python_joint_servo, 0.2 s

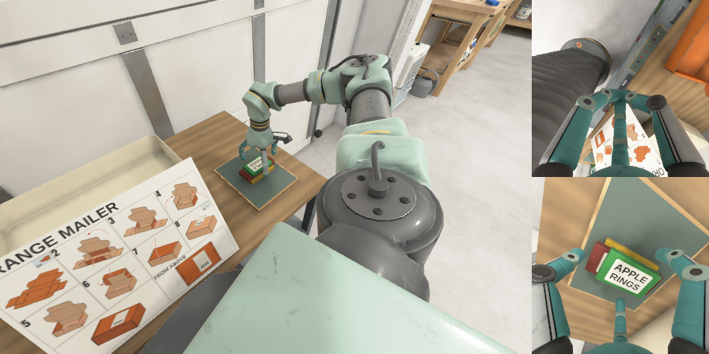R joints 77 77 -101 88 -115 79 92, 405 -548 906, 0 -1 -100, 22 98 -1, 110, tips 0 -63 146, 54 31 146, -54 31 147. L joints 72 72 -53 142 -129 135 69, 299 317 1104, 0 0 -100, 64 77 0, 0, tips 0 7 146, 7 -4 147, -6 -4 147. Torso joints 460. Base. Head -57 49. Camera 68 -66 1492, 36 -55 -75, -84 -55 0
right.servo_j([1.350, 1.347, -1.762, 1.530, -2.003, 1.372, 1.601])
right.gripper.move(0.110)
right.move_thumb(0.000, -0.063, 0.146)
right.move_index(0.054, 0.031, 0.146)
right.move_middle(-0.054, 0.031, 0.147)
left.servo_j([1.250, 1.254, -0.933, 2.474, -2.250, 2.356, 1.210])
left.gripper.move(0.000)
left.move_thumb(0.000, 0.007, 0.146)
left.move_index(0.007, -0.004, 0.147)
left.move_middle(-0.006, -0.004, 0.147)
torso.move(0.460)
base.move(0.000, 0.000, 0.000)
head.move(-0.988, 0.852)

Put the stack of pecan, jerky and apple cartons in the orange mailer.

right.servo_j([1.383, 1.362, -1.754, 1.549, -2.018, 1.424, 1.565])
right.move_index(0.055, 0.031, 0.146)
right.move_middle(-0.055, 0.032, 0.146)
left.move_thumb(0.000, 0.004, 0.144)
left.move_index(0.002, -0.001, 0.144)
left.move_middle(-0.001, -0.002, 0.145)
head.move(-0.989, 0.849)
